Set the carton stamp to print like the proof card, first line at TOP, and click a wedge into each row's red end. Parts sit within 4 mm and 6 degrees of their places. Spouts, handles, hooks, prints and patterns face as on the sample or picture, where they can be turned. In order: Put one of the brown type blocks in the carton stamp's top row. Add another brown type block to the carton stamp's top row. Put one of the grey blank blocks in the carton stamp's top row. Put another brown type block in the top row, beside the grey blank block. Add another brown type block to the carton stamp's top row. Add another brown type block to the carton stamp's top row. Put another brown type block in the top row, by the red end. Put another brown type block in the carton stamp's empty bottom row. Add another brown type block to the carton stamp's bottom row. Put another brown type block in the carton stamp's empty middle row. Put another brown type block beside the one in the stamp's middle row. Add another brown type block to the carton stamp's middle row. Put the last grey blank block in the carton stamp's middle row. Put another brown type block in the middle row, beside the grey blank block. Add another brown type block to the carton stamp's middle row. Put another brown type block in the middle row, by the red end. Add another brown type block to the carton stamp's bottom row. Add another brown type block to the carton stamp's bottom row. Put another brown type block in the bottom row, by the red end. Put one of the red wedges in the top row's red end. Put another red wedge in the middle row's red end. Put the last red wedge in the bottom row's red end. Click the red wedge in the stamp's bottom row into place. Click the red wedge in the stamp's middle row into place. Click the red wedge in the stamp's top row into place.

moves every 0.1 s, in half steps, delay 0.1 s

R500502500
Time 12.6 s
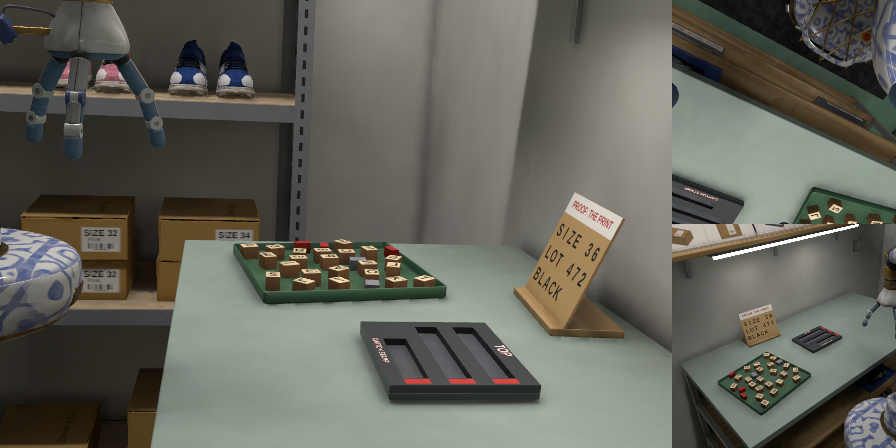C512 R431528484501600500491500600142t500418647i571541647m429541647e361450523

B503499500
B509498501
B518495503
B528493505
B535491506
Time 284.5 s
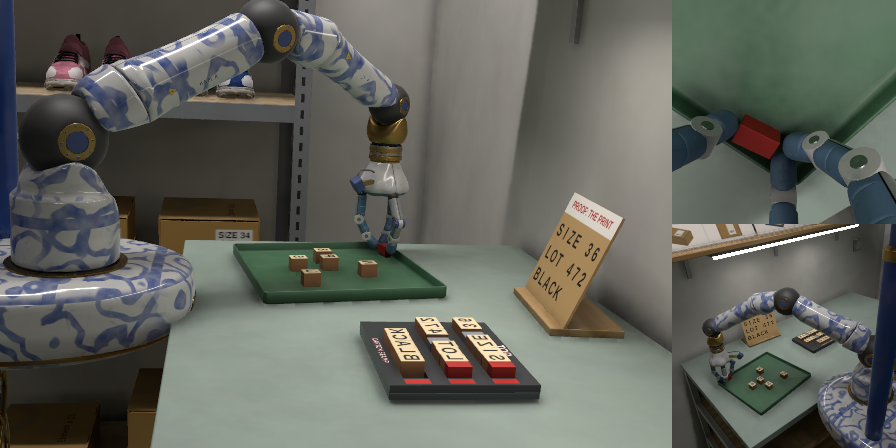C512 R524585622500600500456500590024t500457647i507504647m492504647e473496565

hold
Rt500504500
Rt500505500i500499499m502499499
Rt500506499m503498498
Rt500507498i499498498
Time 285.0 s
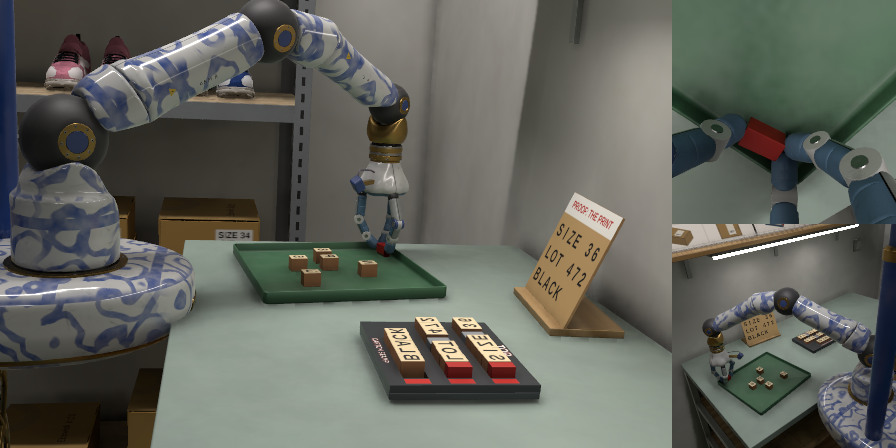C512 R524585622500600500456500590020t500464647i507505647m492505647e473496565

Rt500507497i498497498m504496497
Ri498496498m503495497
Ri497495498m503494497
hold
hold
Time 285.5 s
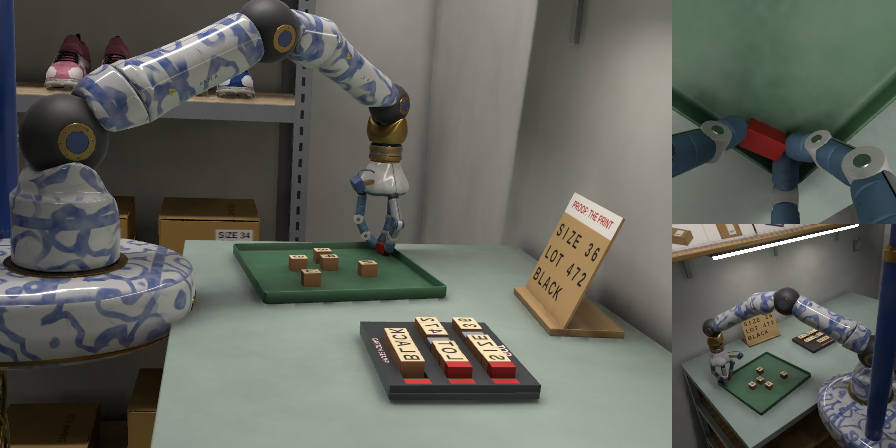C512 R524585622500600500456500590019t500464646i508504646m493505646e473496565

R500482500
R499462498
R498446483500504500500
R502440461500508500500
R503454424498516499500
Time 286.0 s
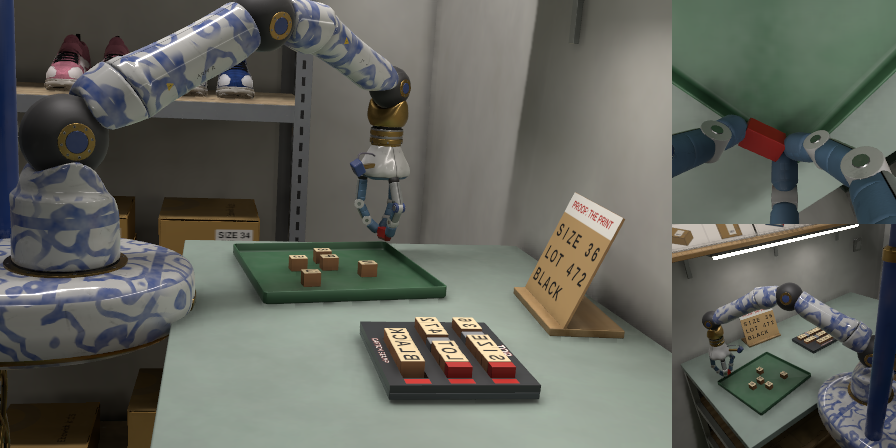C512 R523576619500600500458500591019t500464646i507504646m493504646e471492563

R505472392498524499500
R505488377498534501500
R504498375496544501500e478450451
R504502375494550500500
R506502375493550502500
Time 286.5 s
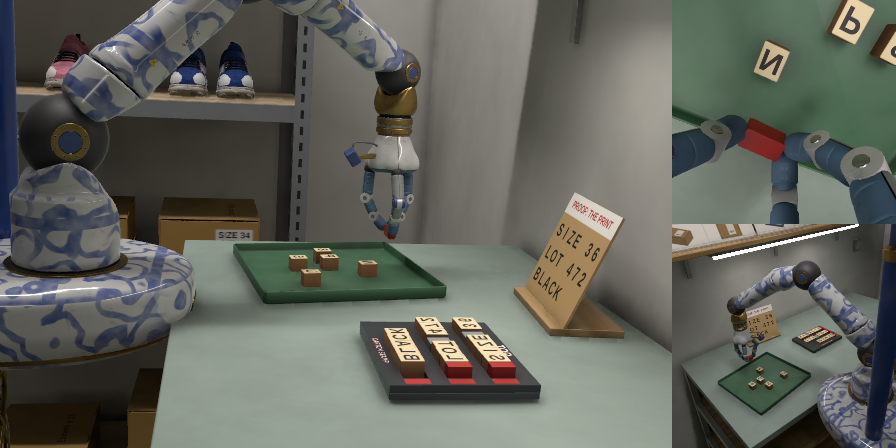C512 R525571589501600498487502599019t500464646i507504646m493504646e466475548

R506504373495552503500
R506504375495552503500
R504504375495550503500
R506504375495550503500
R506504373495552503500
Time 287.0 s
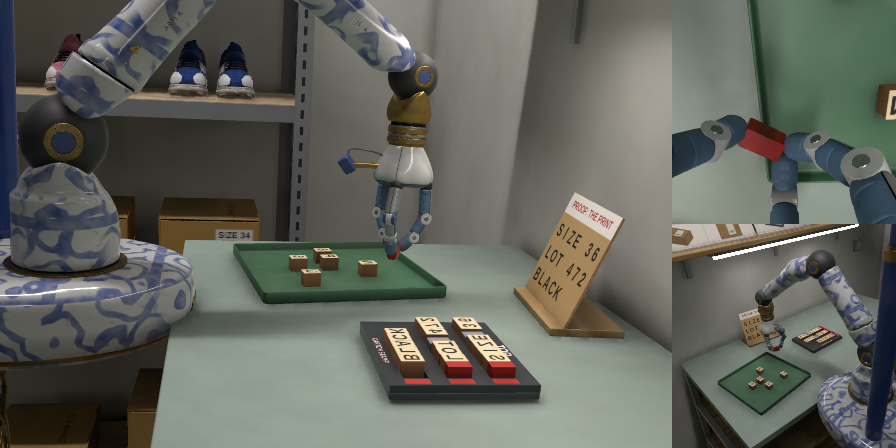C512 R526571555497600496535505593019t500464646i507504646m493504646e463468536

R506502375495552503500
R504502375495550505500
R505504377497550505500
R506504375497550503500
R506504375497550503500
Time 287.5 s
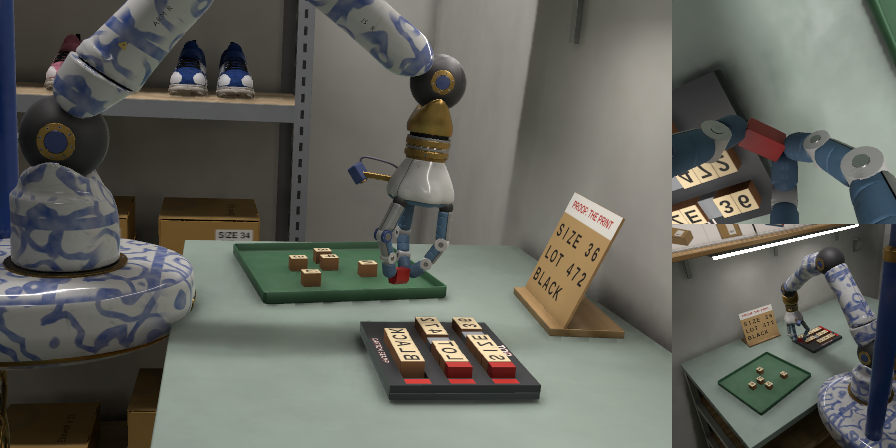C512 R528571517490599496578510562019t500464646i507504646m493504646e465468523

R504504375497552503500
R506504375499550504500
R506504373499546504500
R506506375499542504500
R503512385499534504500
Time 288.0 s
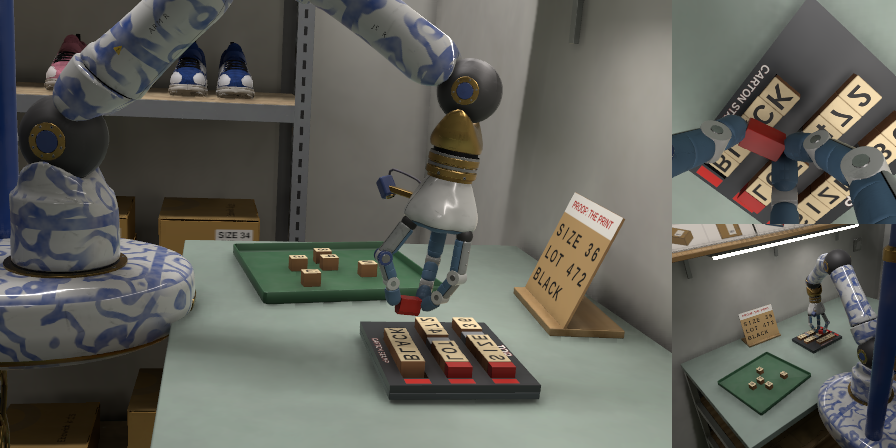C512 R529572486486599500596514525019t500464646i507504646m493504646e470473512

R503520400498524501500
R502528428498512499500
R502530461500504500500
R500520485
R501508496498500499500
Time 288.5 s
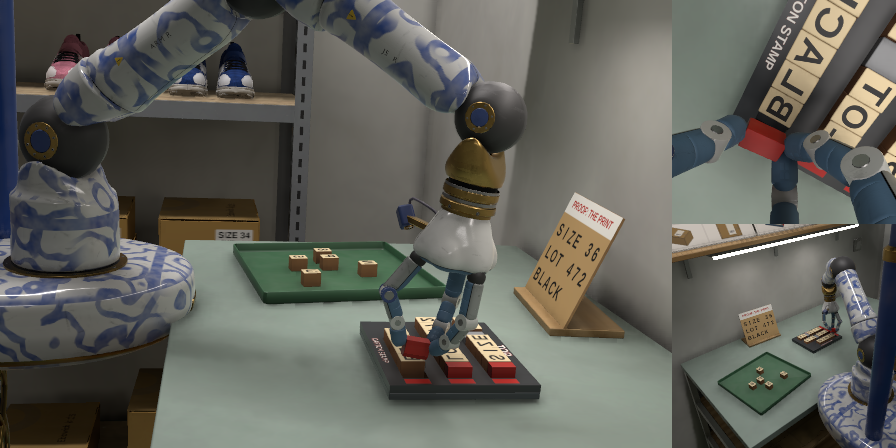C512 R530577466484599503598516510019t500464646i507504646m493504646e475482501

R500502500
hold
hold
R498510499501500498500
R498520499501498496500
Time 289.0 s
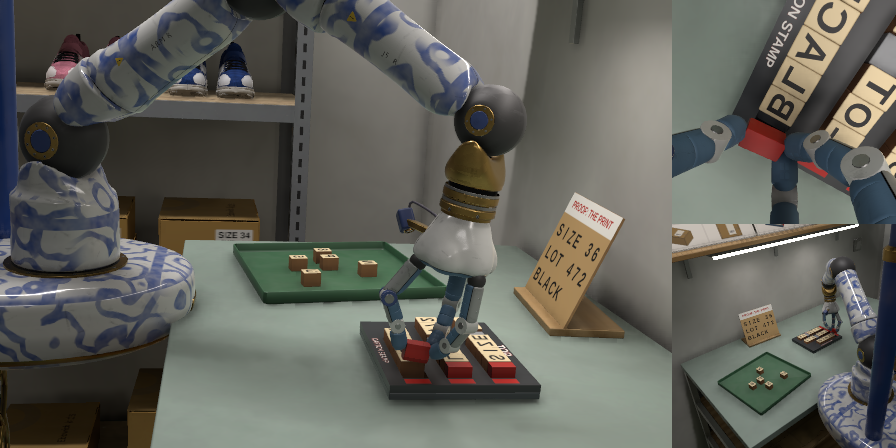C512 R530578466485599502598515510019t500464646i507504646m493504646e476482501

R499520502503498497500
R501516504
R499514504
R499512502
R502508501
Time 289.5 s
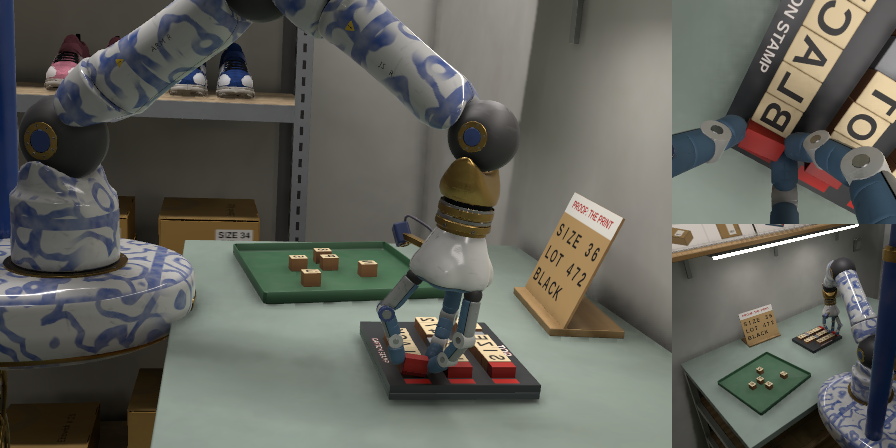C512 R530582467486599503599513511019t500464646i507504646m493504646e476483500

R504506501
R502506501499500496500
R498506499501500490500
R494504500502500484500
R494504500503500482500
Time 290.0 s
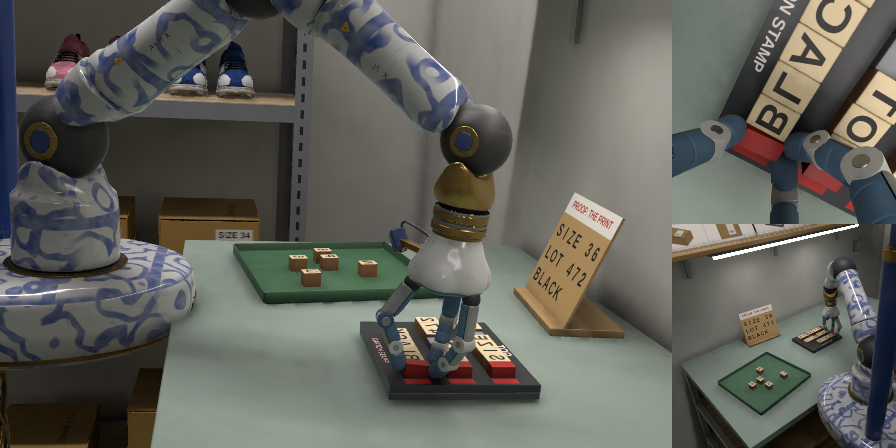C512 R530583467492600503599508511019t500464646i507504646m493504646e475482500

R496502501502500484500
R498500499501500488500
hold
hold
hold
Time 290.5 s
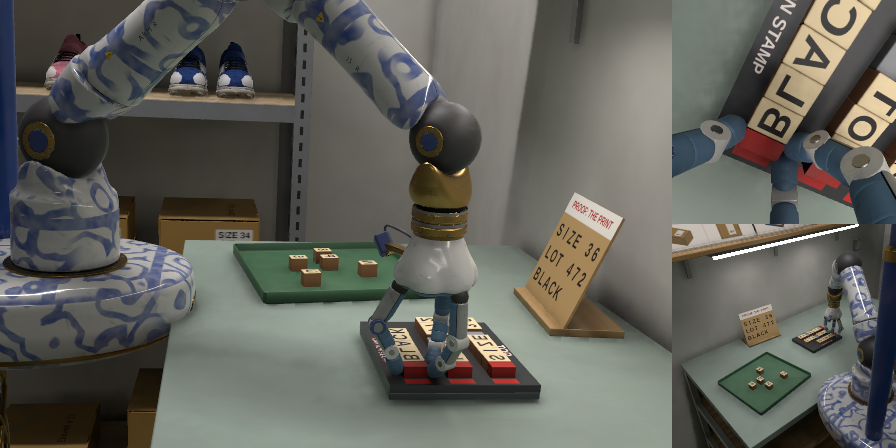C512 R530583467502600504599497511019t500464646i507504646m493504646e470477498

Rt500491500i499500501m500500501
Rt500486500
Rt500482499i498500501m499499501
R500502500t500494500i499500500
Rt500503500i500500499m501499499
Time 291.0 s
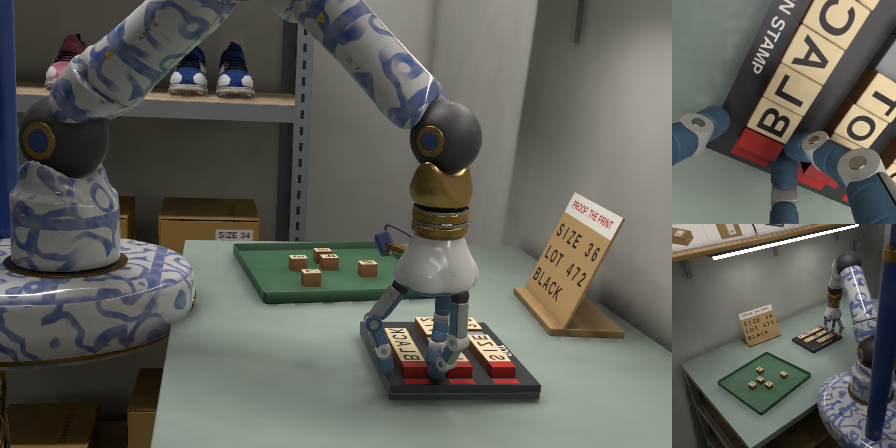C512 R530583467502600505599497511030t500448646i507504648m492504648e470477498

Rt500508501
Rt500506501m502500498
Rm501500499
hold
hold
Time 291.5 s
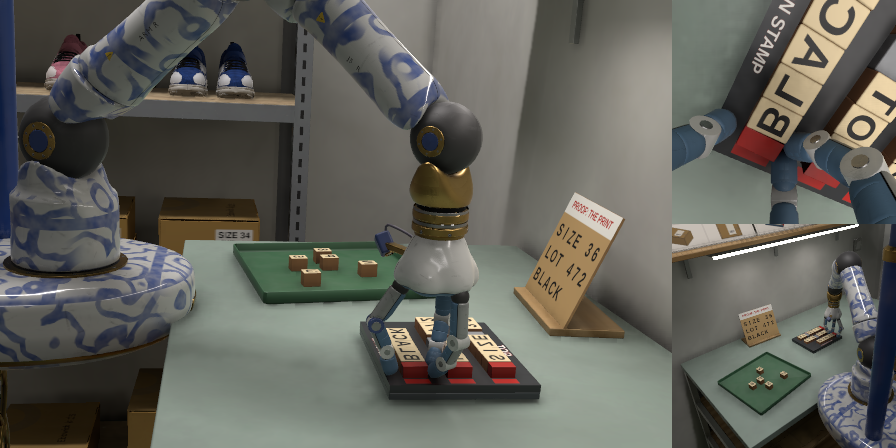C512 R530583467502600505599498511024t500457647i508504647m493504646e470477498

R502502501
R502500501
R502488501
R502478501500504500500
R501478498498520499500
R499486498498540501500e502494525
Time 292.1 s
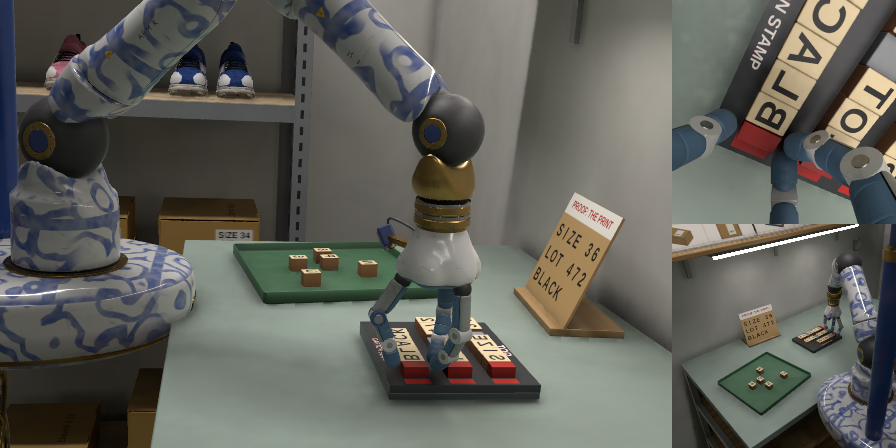C512 R530580467502600504600497508024t500457647i508504647m493504646e469475500

R490492497497556505500e505494530
R483496495495562505500
R479498493495548503500
R481500493498526501500
R489502495499510502500
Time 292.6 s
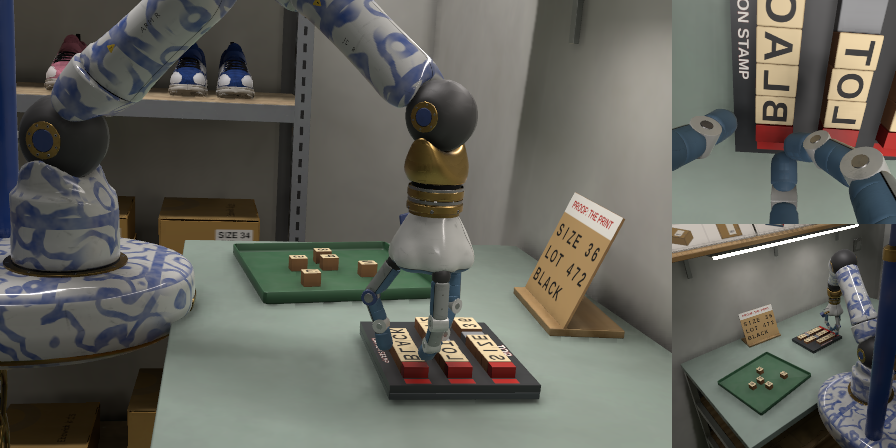C512 R527578466501600500594499465024t500457647i508504647m493504646e470474505

hold
hold
hold
Rt500521500
Rt500520503
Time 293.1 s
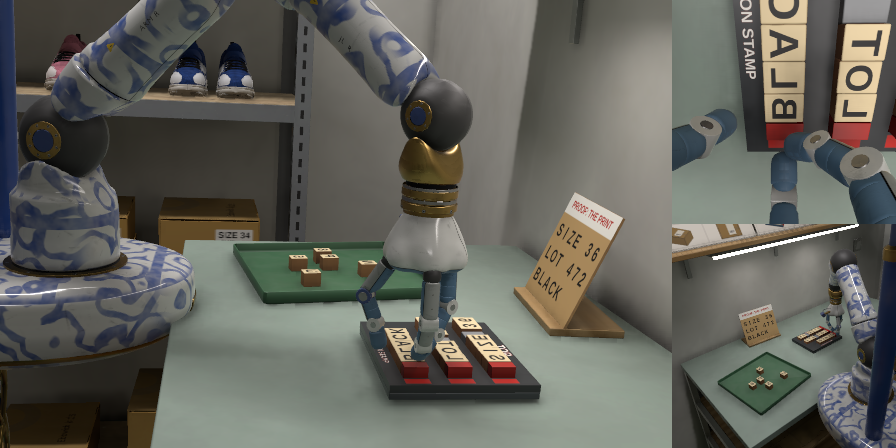C512 R526578465500600500592500461024t500457647i508504647m493504646e469474505

Rt500521502
Rt500521499
hold
hold
hold
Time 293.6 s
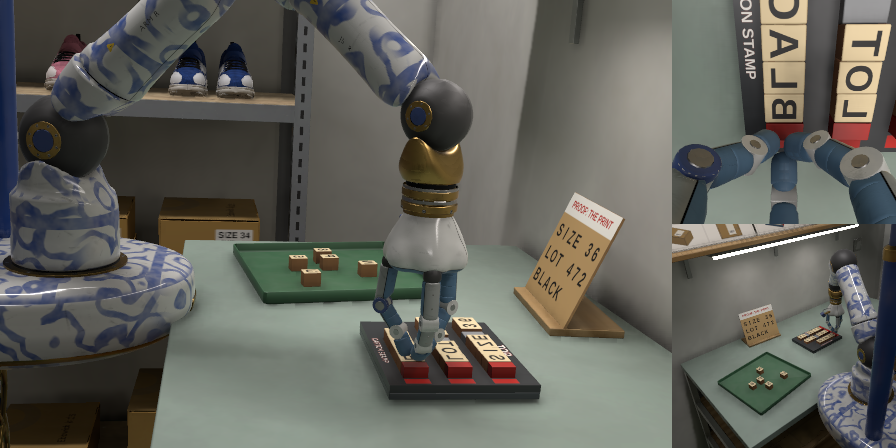C512 R526578465500600500592500461002t500491647i508504647m493504646e469474505

hold
hold
R500510500
R500518500
R500522500
R500522500
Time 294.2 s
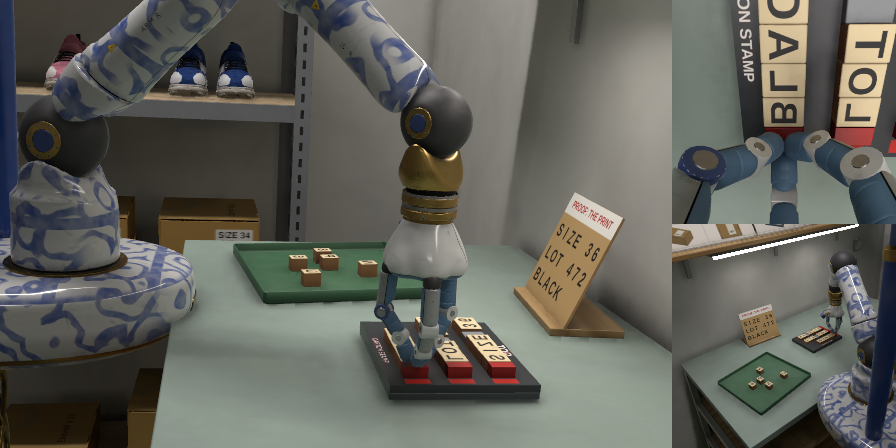C512 R526580465500600500592500461001t500491647i508504647m493504646e470474505

R498522499
R500530500t500501500i499499500
R500536500i499498501
R500542500i499497501
R501542498t500500501i499495501m500499500
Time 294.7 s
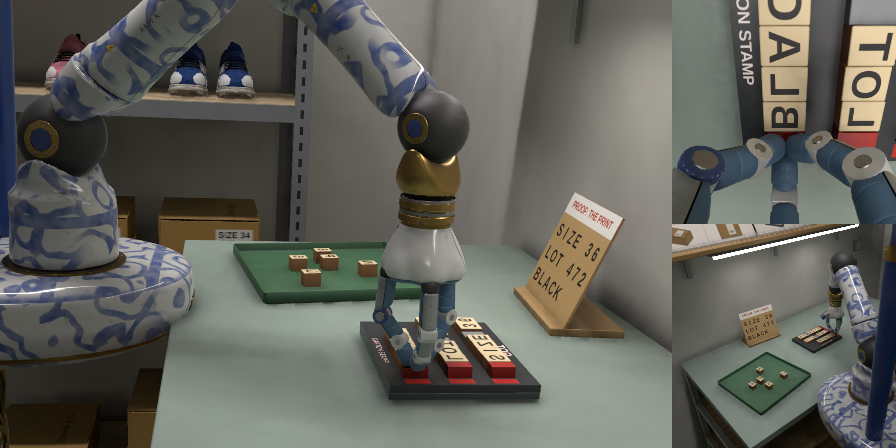C512 R526581465501600500592499461001t500492646i507505646m493505646e471475504

Rt500499502i498494502
hold
hold
R498528499
R498514499
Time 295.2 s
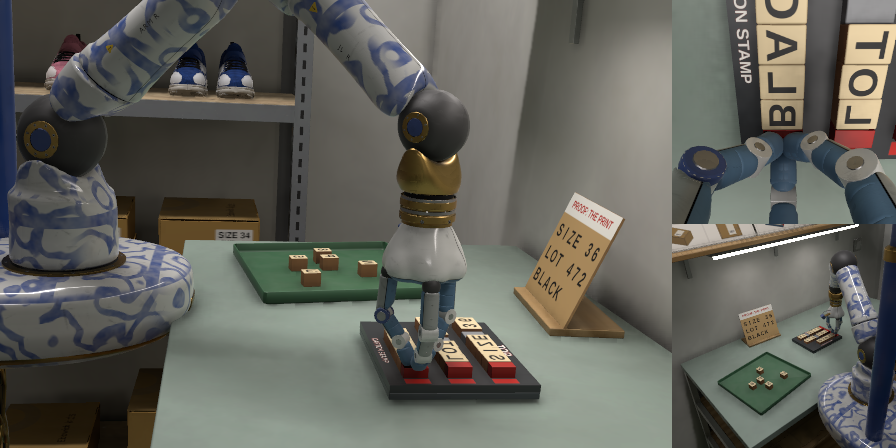C512 R526580465501600500592499461001t500491648i506503648m492504647e471475504

R500500500t500501499i501501499
R504488501t500502497i503503497
R522484502t500502498i504504498
R542488505i500501499
R552500505m501500500
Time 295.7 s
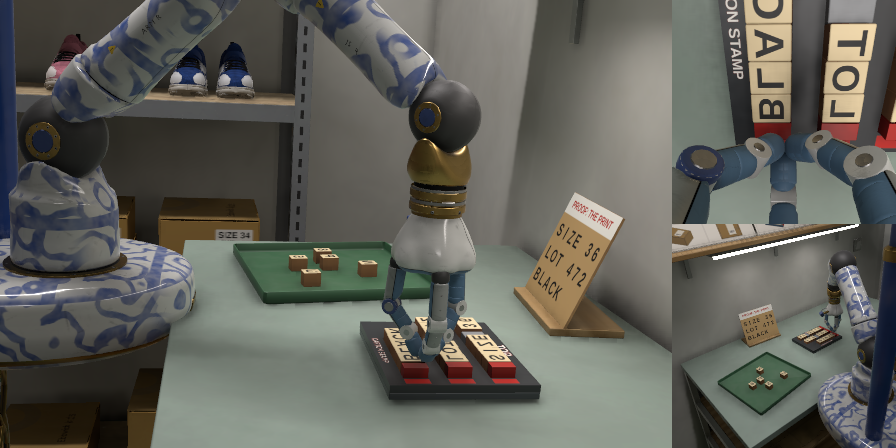C512 R529578465500600500592500461002t500492646i509505646m492504647e471475505

R550508507
R532514504i499499500
R514518502
R504520501i499499500
R500522500
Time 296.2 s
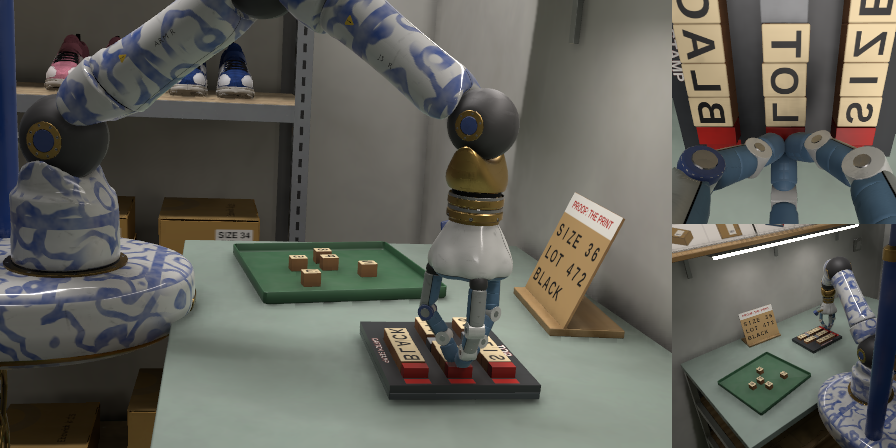C512 R538580466500600500592500461001t500492646i507505646m492504647e477482504

R500522500
R500530500t500500501i499498501
R500536500
R500540500i499497502
R500542500t500500502i499496502
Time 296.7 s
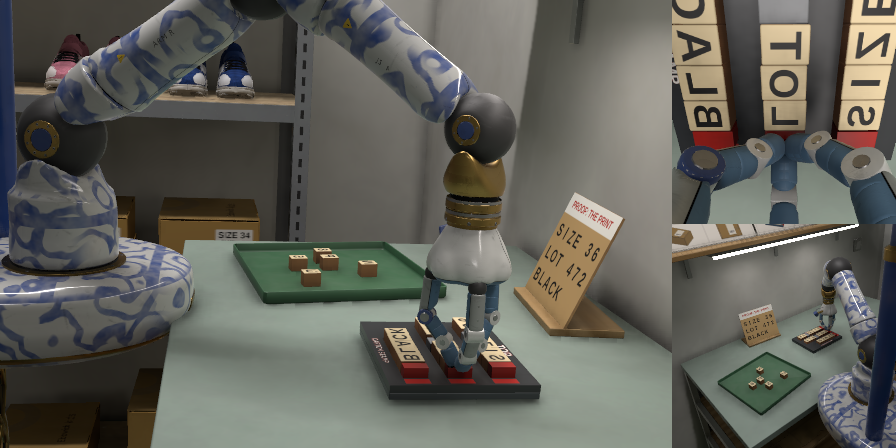C512 R538581467501600500592499461001t500492646i507505646m492505647e477482504

hold
Rt500500502i499496501
hold
R500542500
R500530500
R500514500
R502500501
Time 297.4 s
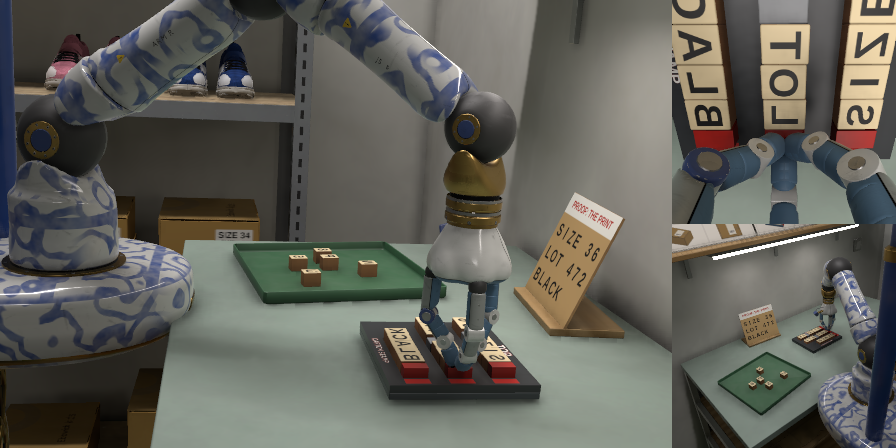C512 R538580467501600500592499461000t500492648i507504648m492505647e477482504

R506488502t500500497i501500497
R524484504i500501497
R542488505t500501497i500501498
R552500505t500501500
R548508506
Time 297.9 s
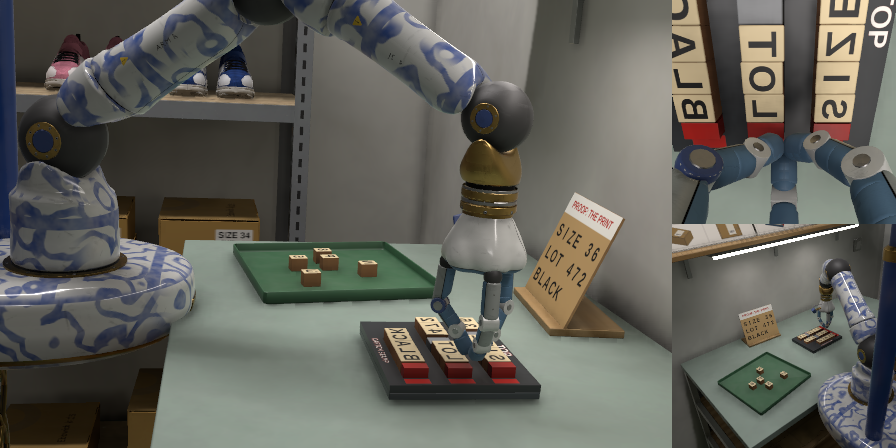C512 R543577467500600500592500461001t500491646i507504646m492505647e478484504

R530516504
R512520501i499500500
R504520499
R500520500
R500522500
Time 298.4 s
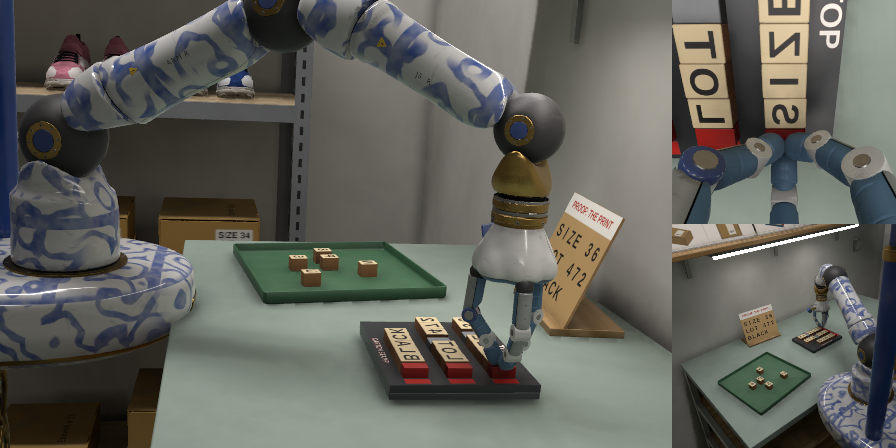C512 R551580468500600500592500461001t500492647i507504646m492505647e483491503

R500530500i500499501
R500536500t500498501i501498502
R500540500t500497503i502498503
R500542500t500496504i503497504
Rt500495504i504497504
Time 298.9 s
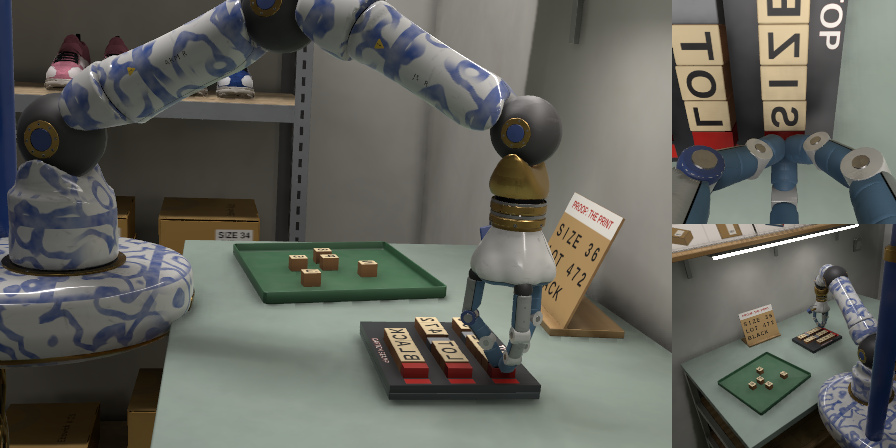C512 R551581468501600500592499461000t500493646i506504646m492505647e483491503

hold
hold
R498524499499504502500
R498498499499508502500
R495456497499512502500t500500499i502501499
